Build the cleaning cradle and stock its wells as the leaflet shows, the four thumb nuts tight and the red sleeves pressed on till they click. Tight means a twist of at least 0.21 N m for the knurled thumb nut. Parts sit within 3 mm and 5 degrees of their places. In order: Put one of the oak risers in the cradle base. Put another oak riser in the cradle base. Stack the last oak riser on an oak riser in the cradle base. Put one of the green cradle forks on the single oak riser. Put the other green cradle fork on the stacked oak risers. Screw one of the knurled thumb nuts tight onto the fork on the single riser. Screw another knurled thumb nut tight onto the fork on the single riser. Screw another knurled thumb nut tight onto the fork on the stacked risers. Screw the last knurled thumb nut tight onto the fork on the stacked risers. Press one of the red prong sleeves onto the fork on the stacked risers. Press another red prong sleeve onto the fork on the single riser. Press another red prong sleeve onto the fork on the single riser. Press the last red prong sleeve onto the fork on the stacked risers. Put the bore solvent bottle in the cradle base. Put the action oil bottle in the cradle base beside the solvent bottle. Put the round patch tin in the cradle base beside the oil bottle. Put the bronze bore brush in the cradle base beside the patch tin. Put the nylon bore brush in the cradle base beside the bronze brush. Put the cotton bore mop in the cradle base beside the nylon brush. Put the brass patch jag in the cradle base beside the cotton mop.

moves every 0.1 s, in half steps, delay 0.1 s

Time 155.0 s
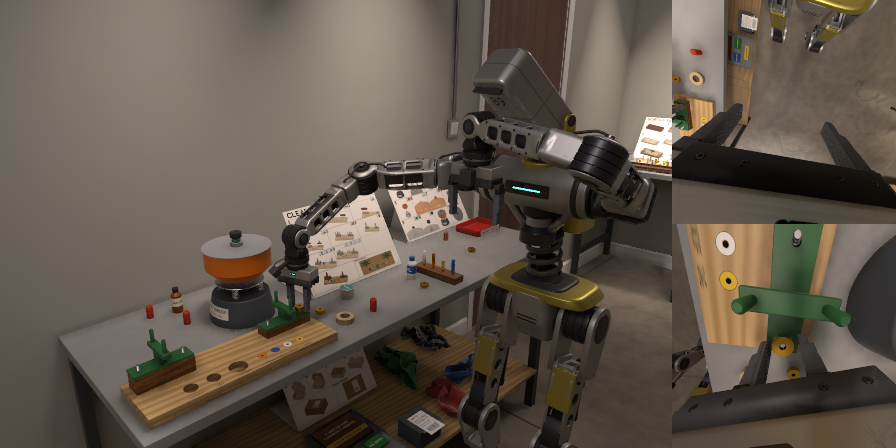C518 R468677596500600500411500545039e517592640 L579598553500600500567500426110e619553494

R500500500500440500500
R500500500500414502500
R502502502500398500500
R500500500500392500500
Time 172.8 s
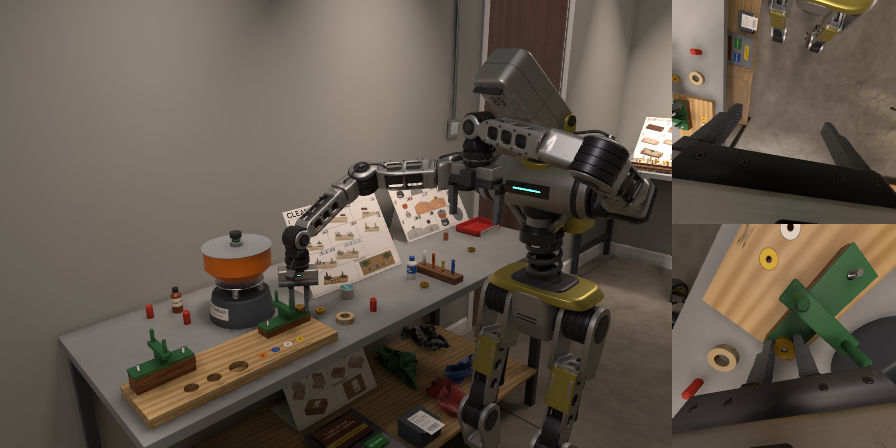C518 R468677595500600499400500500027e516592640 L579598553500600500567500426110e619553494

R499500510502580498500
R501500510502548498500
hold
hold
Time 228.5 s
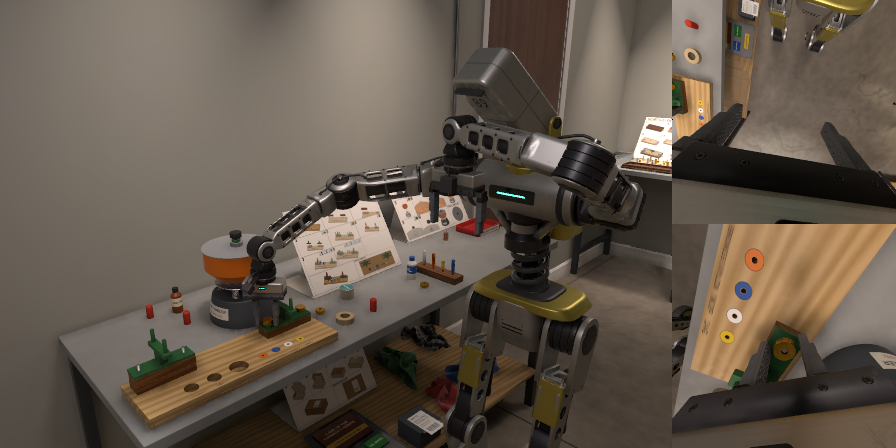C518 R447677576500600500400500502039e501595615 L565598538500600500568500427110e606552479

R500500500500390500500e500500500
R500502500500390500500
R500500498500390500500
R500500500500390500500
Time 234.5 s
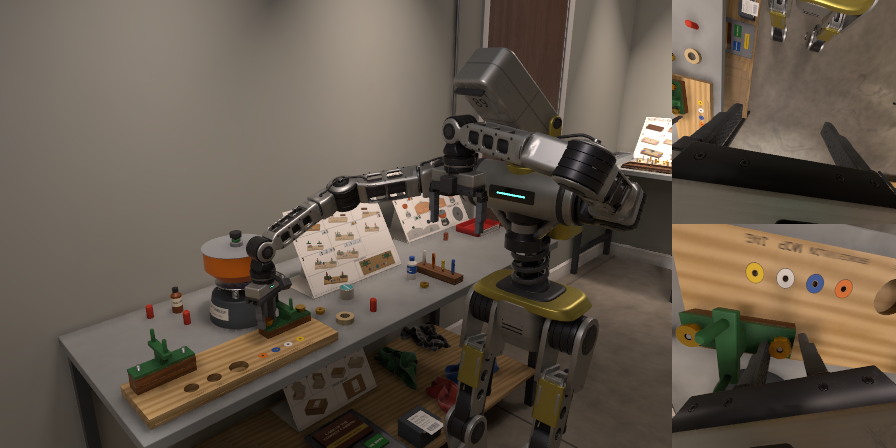C518 R447677576501600500462500408040e501597615 L565598538500600500568500427110e606552479

R497500496500438502500
R497500496498438502500
R497500494498448500500
R499500496500460500500
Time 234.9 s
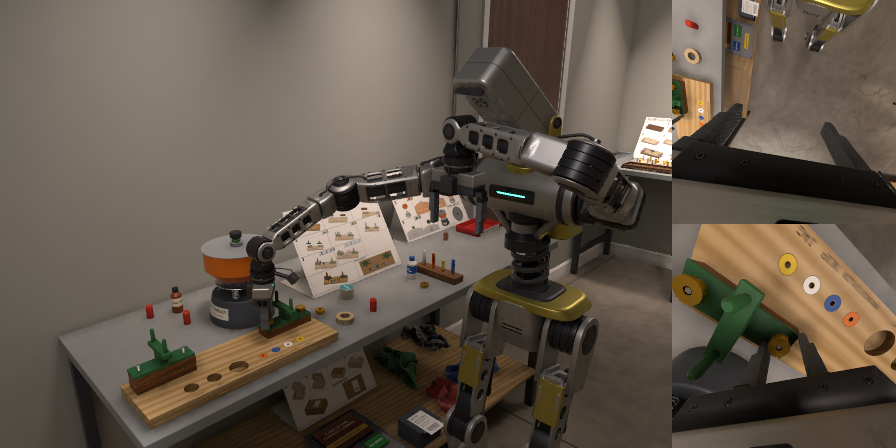C518 R446677575500600500510500401039e501597615 L565598538500600500568500427110e606552479

R499500496500476500500
hold
hold
R499500496500500500481
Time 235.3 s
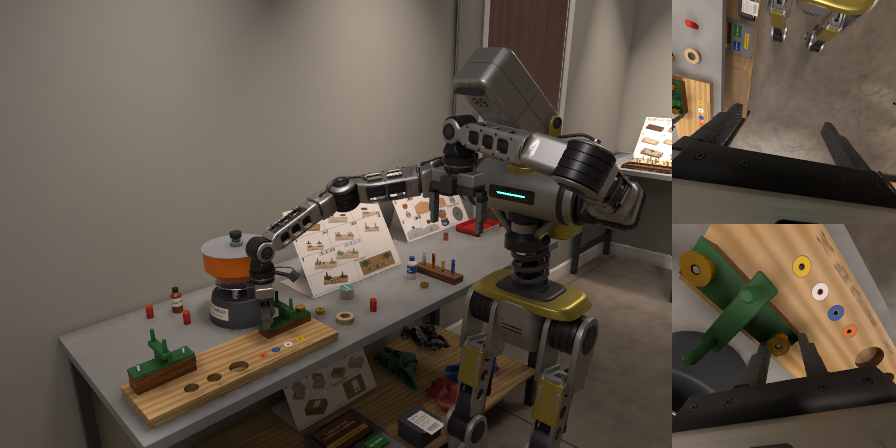C518 R446678575500600500521500402039e501597614 L565598538500600500568500427110e606552479

hold
hold
hold
hold
R502500488496524501500
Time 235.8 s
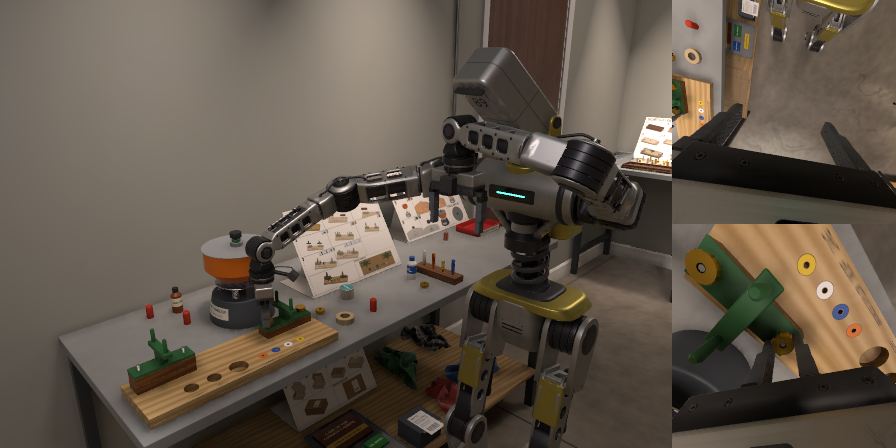C518 R446678577500600501521501402027e501597615 L565598538500600500568500427110e606552479

R502500486496558501500
R504500485496584501500
R504500483496600501500e500494498
R503500481496610501504e497492492
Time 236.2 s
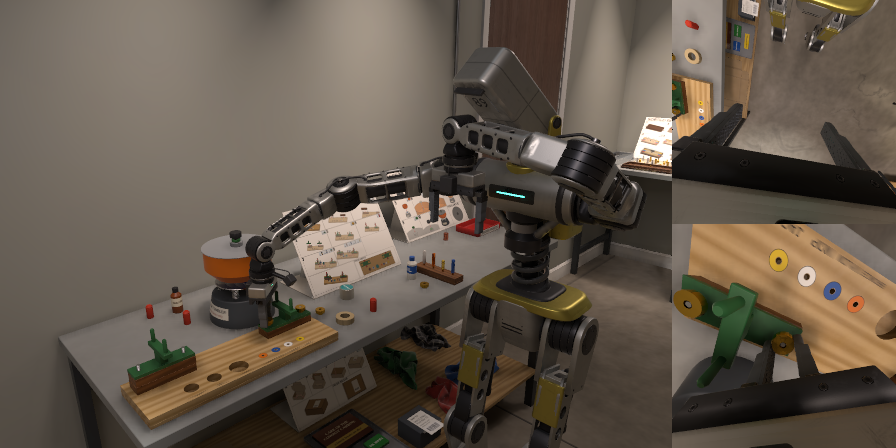C518 R446678577500600501474501403027e501597615 L565598538500600500568500427110e606552479

R503500481496612501500
R501500480496610503500
R501500478496610503500
R499500476496612503500
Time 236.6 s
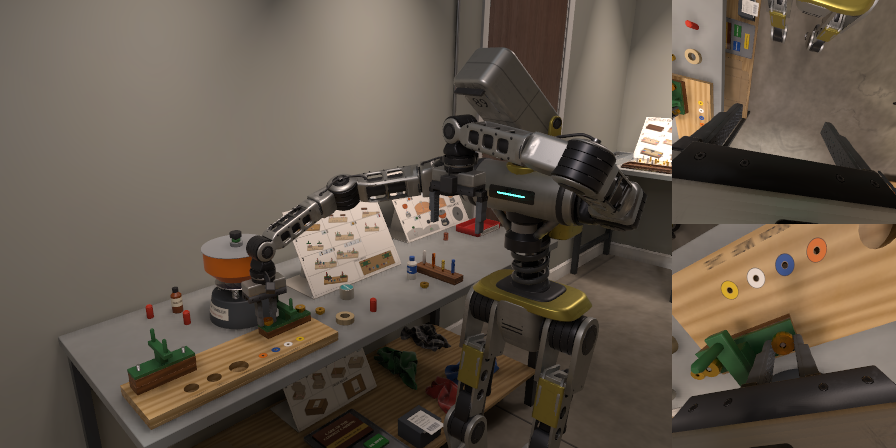C518 R447678578500600502407501463027e501596615 L565598539500600500568500427110e606552479

R496500474494612503500e499496490
R494500475494602503500e501492490
R493498477494590503500
R493498481496560503500
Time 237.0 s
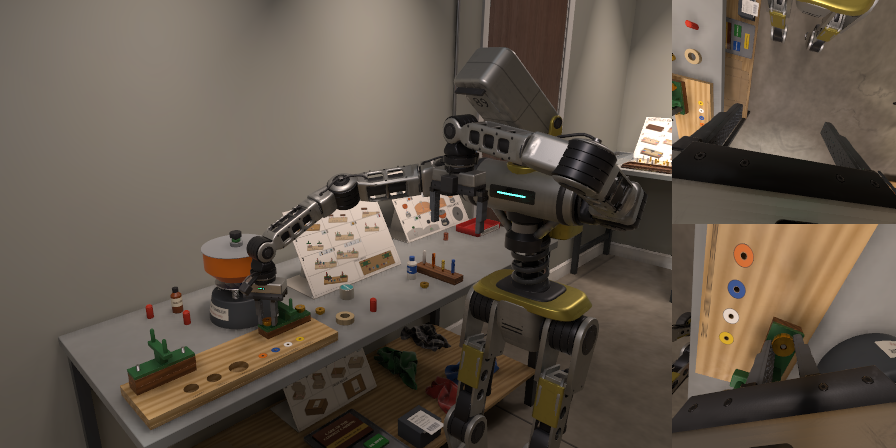C518 R447678577501600502407500537028e501595614 L565598538500600500568500427110e606552479

R493498481494526503500
hold
hold
R492498483496500503512
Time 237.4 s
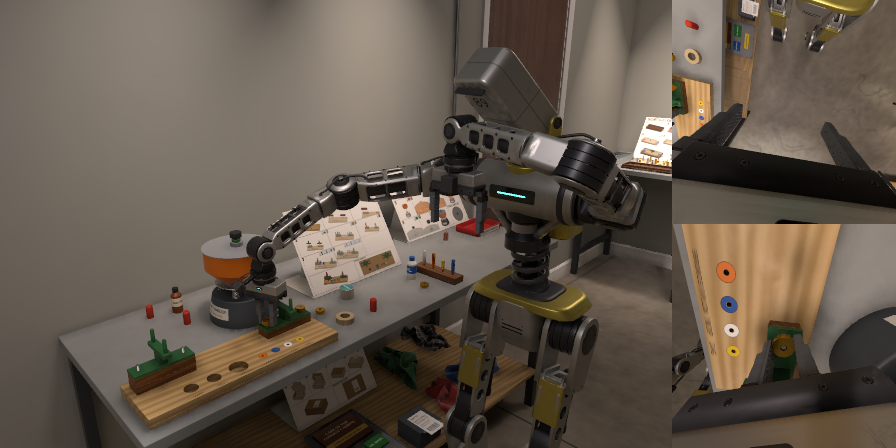C518 R447678577501600502412500547027e501595614 L565598538500600500568500427110e606552479

hold
hold
hold
R500500502498494500500
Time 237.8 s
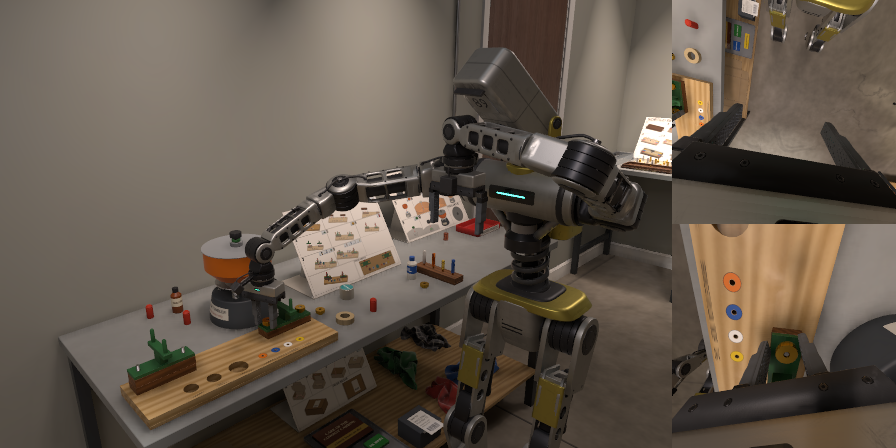C518 R446678574500600500412500547039e501595613 L565598538500600500568500427110e606552479

R500500500498474500500
R500500500500450500500
R500500500500424500500
R500500500500412500500
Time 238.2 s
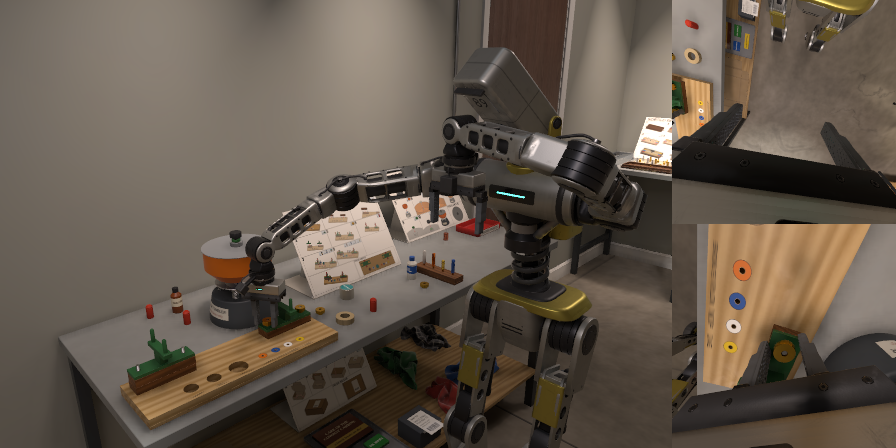C518 R446677575500600500402500521039e501596614 L565598538500600500568500427110e606552479

R500500500500424500500e502496502
R500500500500446500500
R500500498500472500500
R500500500
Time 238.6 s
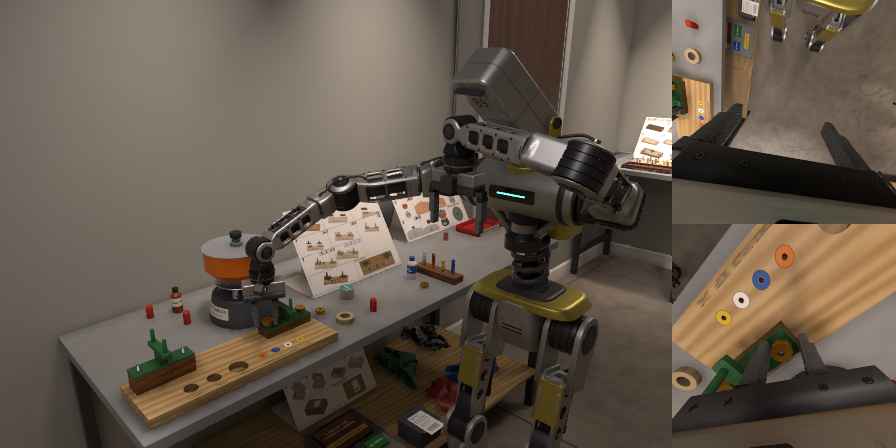C518 R446677575500600500404500472039e501596614 L565598538500600500568500427110e606552479

hold
hold
R500500500500500500481
hold
hold
